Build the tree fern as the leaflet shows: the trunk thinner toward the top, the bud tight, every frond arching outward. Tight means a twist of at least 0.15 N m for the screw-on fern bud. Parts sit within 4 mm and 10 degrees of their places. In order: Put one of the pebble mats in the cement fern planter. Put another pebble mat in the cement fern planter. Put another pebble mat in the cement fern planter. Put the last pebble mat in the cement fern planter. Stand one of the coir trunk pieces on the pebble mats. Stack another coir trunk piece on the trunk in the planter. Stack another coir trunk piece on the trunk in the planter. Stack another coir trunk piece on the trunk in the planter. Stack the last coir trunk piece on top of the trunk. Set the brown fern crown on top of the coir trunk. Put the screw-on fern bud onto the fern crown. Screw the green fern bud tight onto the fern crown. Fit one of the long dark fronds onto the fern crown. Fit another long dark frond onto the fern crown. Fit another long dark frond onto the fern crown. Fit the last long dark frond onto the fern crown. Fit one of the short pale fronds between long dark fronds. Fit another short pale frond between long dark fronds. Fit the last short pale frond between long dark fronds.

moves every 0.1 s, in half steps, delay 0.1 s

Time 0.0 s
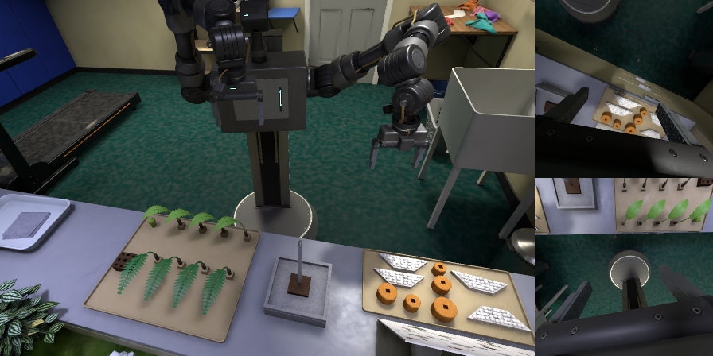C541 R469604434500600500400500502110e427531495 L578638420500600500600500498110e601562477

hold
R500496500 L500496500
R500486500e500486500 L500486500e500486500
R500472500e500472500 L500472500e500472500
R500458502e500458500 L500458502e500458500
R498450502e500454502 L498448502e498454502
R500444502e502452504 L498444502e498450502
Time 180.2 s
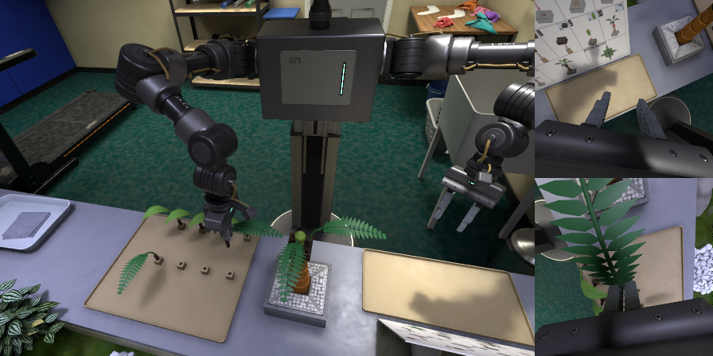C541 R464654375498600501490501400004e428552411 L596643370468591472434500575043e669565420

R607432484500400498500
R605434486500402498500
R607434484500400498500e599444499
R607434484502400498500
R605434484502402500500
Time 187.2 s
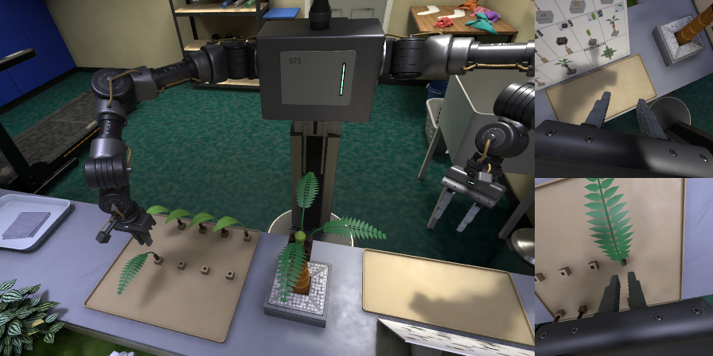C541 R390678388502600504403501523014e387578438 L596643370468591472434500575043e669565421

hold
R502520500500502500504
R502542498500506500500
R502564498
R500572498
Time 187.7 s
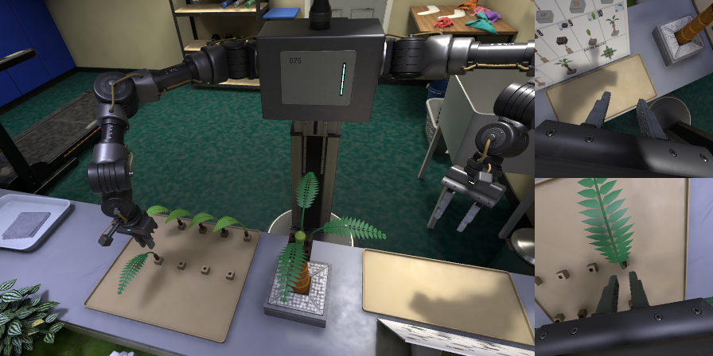C541 R391685388502600504403501526018e388583437 L596643370468591472434500575043e669565420

R500566500
R500552500e513528489
R500526500
hold
hold
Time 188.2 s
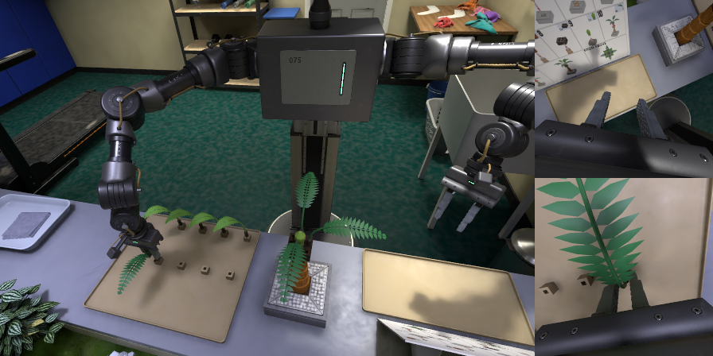C541 R391695388502600504403501526018e390589434 L596643370468591472434500575043e669564420

R500500500
hold
R500500500500500500482
hold
hold
hold
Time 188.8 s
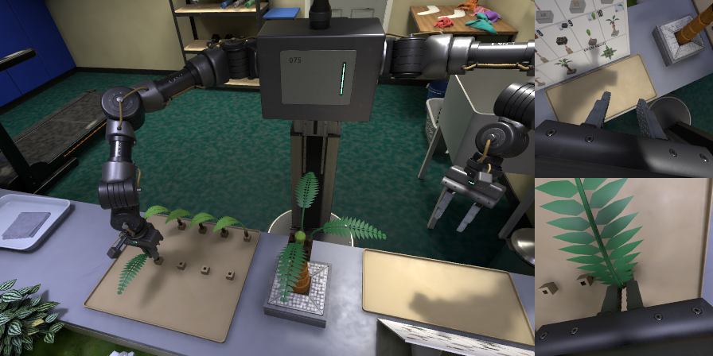C541 R391695388502600504403501526005e390589434 L596643370468591472434500575043e669564420

R500486500
R500462500
R516442496500482500500
R543434491498448500500
R567440487500416500500
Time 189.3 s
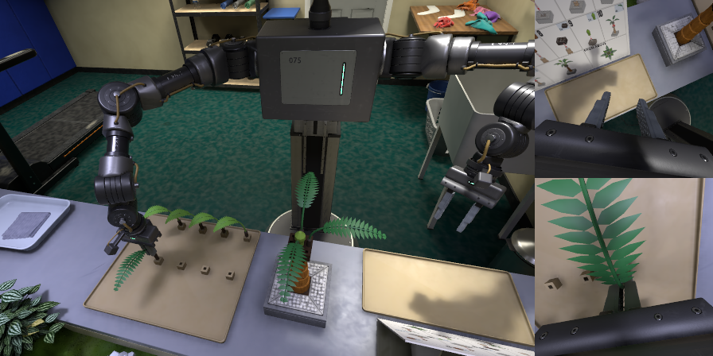C541 R392688387501600504402501518004e389582435 L596643370468591472434500575043e669564420

R578446481500402500500
R582452479500396500500
R582454481500396500500
R580454481500396500500
R582454481500396498500e529474473
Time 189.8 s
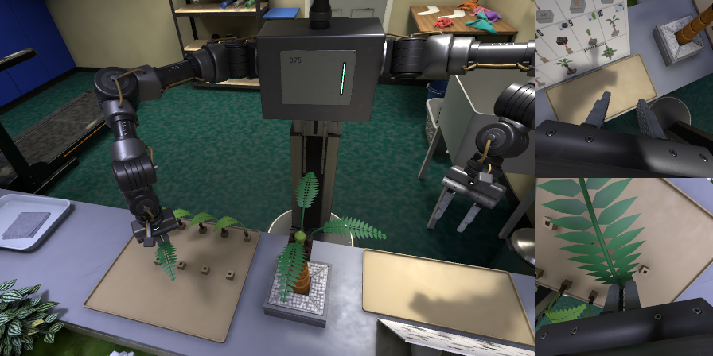C541 R412675383498600503421500439004e395572429 L596643370468591472434500575043e669564420

R584454481500396498500
R582454481500396498500
R582452481500394500500
R582452481500394500500
R584454481500396500500
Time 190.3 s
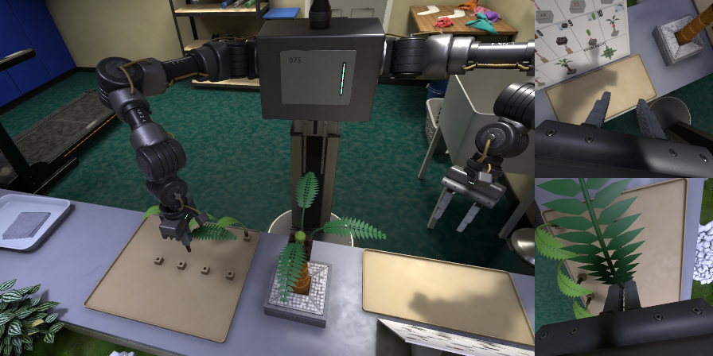C541 R432664378497600500499500400004e405564421 L596643370468591472434500575043e669564420

R584454481502396498500e559452469
R582454481502396498500
R582452481502394498500
R584452481500396498500
R584454481500396498500
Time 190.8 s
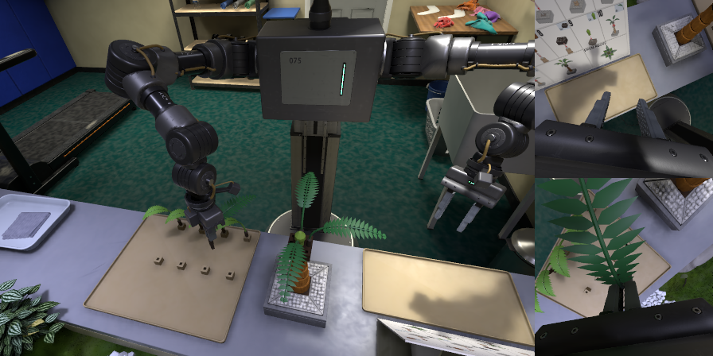C541 R452652373498600499577501436004e419553415 L596643370468591472434500575043e669564420

R585454483500396500500e572452482
R585454483502394500500e579450485
R584452481502394500500e581450489
R582454481502396500500
R582452481500396500500
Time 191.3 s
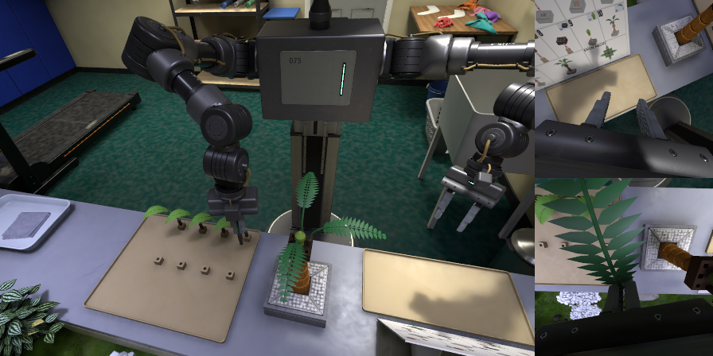C541 R473641369500600499598500520004e438541411 L596643370468591472434500575043e669564420

R581454483500396500500e574472496
R583454483500394500500e574478496
R581456483500398500500e578476499
R571460484500410500500
R553470488500432500500
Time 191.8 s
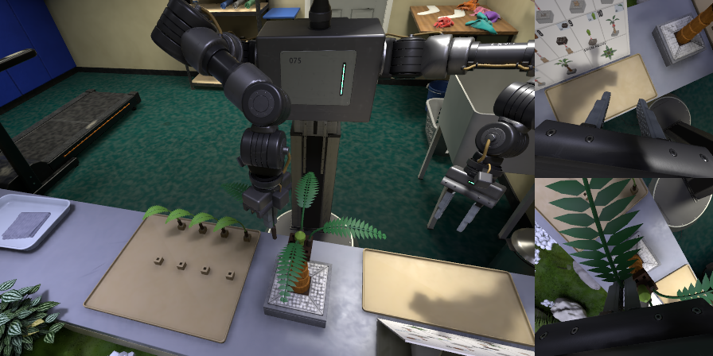C541 R493630364500600499548501588004e457534411 L596643370468591472434500575043e669564420

R533482492500458500500
R512492497500482500500
hold
R498500500
hold
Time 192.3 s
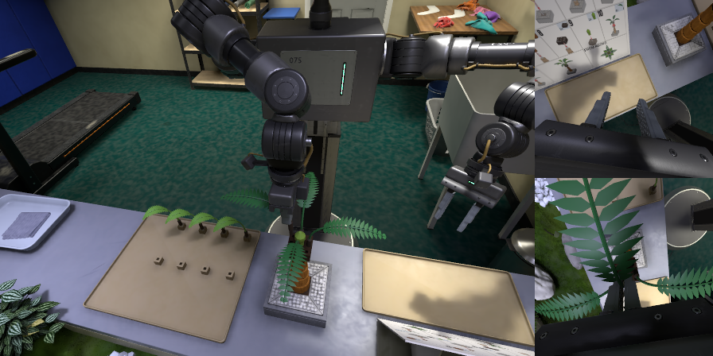C541 R499626363500600499524501597004e462533412 L596643370468591472434500575043e669564420

R502502502
R500518500
R500536500498500498500
R498542500
R498538500
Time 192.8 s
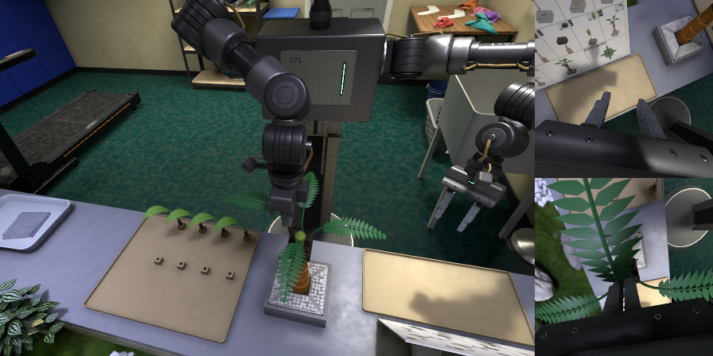C541 R499631363500600499524501597004e461536410 L596643370468591472434500575043e669564420

R498526500
R500518500
R502508500
hold
hold
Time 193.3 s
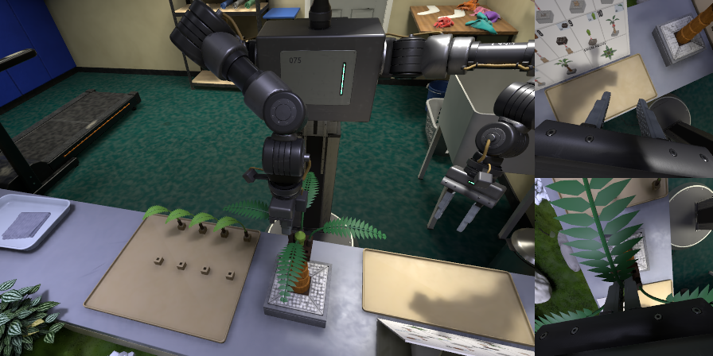C541 R499636363500600498524502597004e461539409 L596643370468591472434500575043e669564420

R500508500
R500516500
R500522502
R502520500
hold
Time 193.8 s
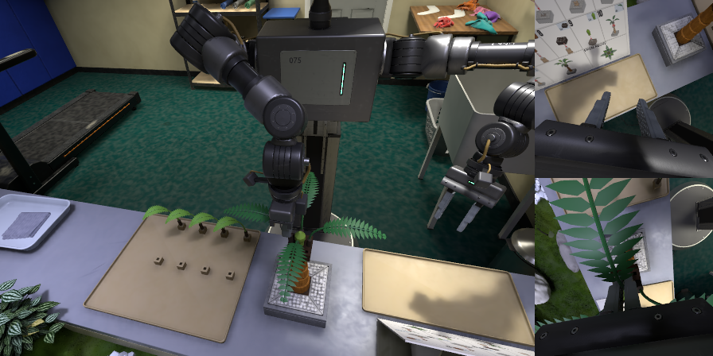C541 R499639363500600498524502597004e461540408 L596643370468591472434500575043e669564420

hold
R500506500
hold
hold
R500506500502500498510
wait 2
R500500500
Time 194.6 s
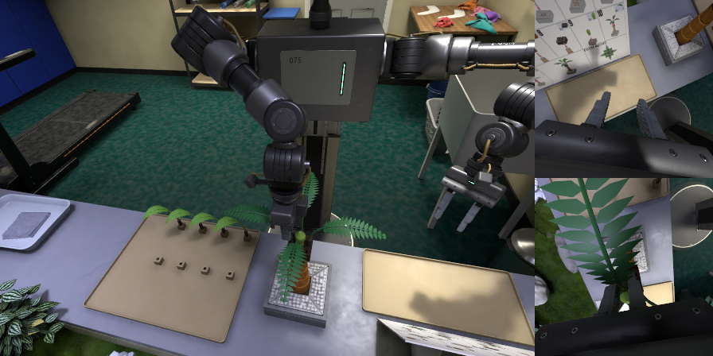C541 R499640363501600499524501597014e461541407 L596643370468591472434500575043e669564420

R500486502
R500464502
R500434500
R498410500
R495396507500496502500
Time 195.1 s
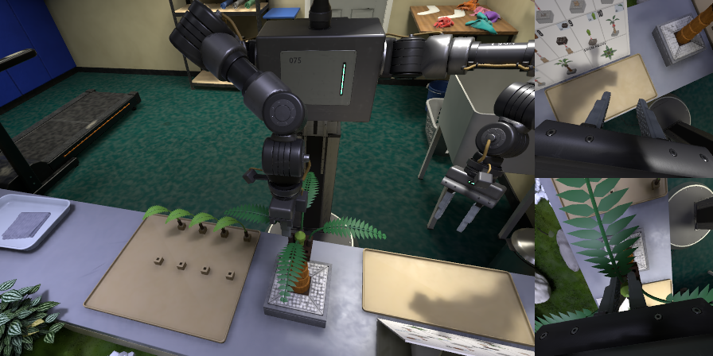C541 R499632363501600499524501597014e461535411 L596643370468591472434500575043e669564420

R490392515500492502500
R474420537500484502500
R450468562500470502500
R433514582500460504500
R427536588502456504500
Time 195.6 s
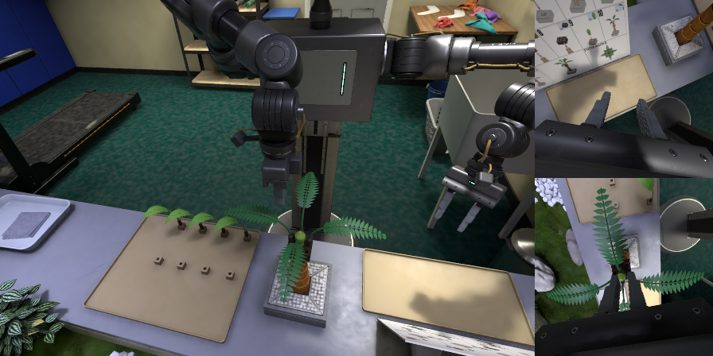C541 R492614372499600498509502600014e451522420 L597643370468590472434500575043e669564420

R427542588502458504500
R433544588502458504500e416508519
R433544588500458504500e411520518
R431544586500458504500
R433548582500460504500e423528514
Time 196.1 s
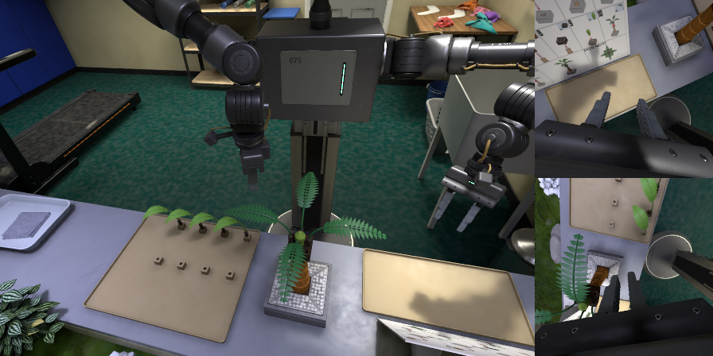C541 R475625393497600498473501596014e431523426 L597643370468591472434500575043e669565421

R438558575500464504500e428544504
R451574564500470504500
R465588544500478502500e459576472
R479598526500486502500e471592459
R491602511
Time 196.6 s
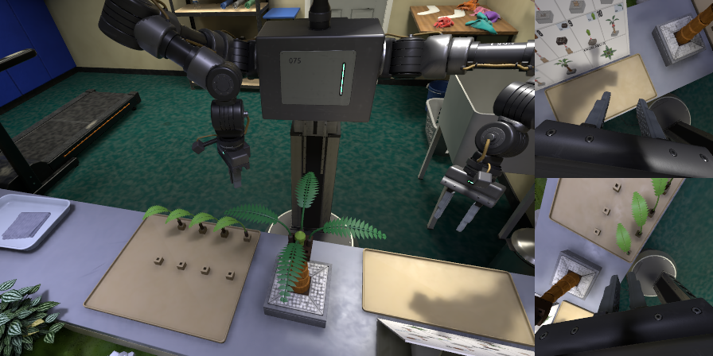C541 R463642409495600496449501586014e417539422 L596642370468591472434500575043e669564420

R496606504e493610453
R500602500e492612461
R500592502
R500570500
R500546500
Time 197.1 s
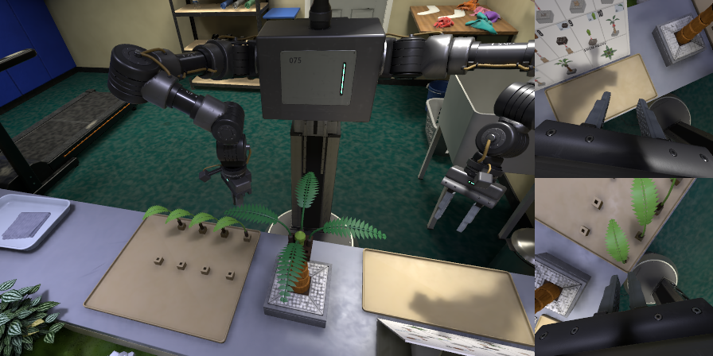C541 R462666409495600497448500585014e416563414 L596643370468591472434500575043e669564420

hold
hold
hold
R500500502
R500504500500500500504
R502524500
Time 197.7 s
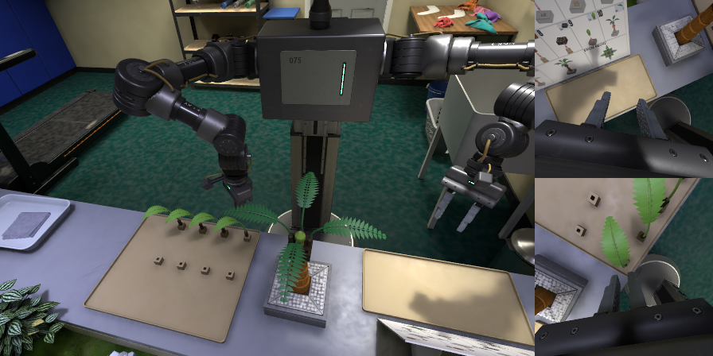C541 R462670409495600496448501585014e417565413 L596643370468591472434500575043e669564420

R504548500e499554492
R502574500e493586495
R500586500e494590499
R498580500e502574498
R500560500e504550498
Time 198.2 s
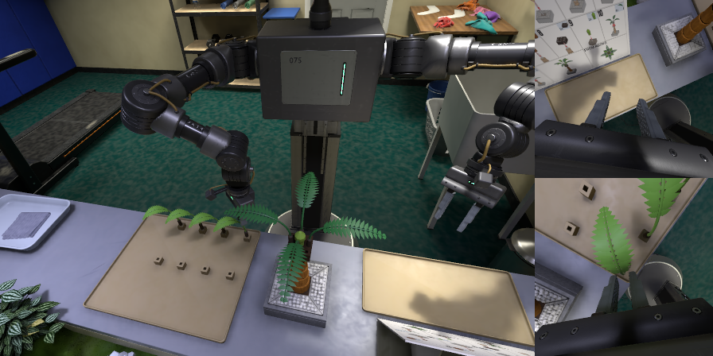C541 R462685409495600497448500585018e417582412 L596643370468591472434500575043e669564420

R500536500e500530500
R500512500
hold
hold
hold
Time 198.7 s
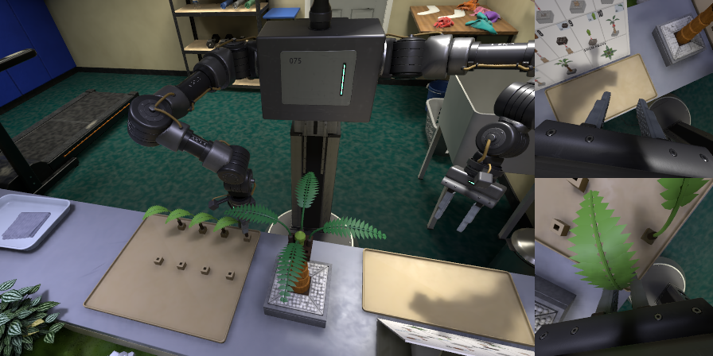C541 R462692409495600496448500585018e417586412 L596643370468591472434500575043e669565420

R500498500500500500482
hold
R500500500
hold
hold
